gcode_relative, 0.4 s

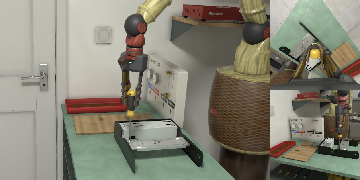R 644 160 230, -1 -5 -100, 73 -68 3, 31. Camera 976 1344 620, -27 -92 -27, -96 26 5

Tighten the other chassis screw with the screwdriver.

G91 G1 X0.2 Y0.9 Z-0.1 A-0.3 B-0.2 C-13.5 S21.5
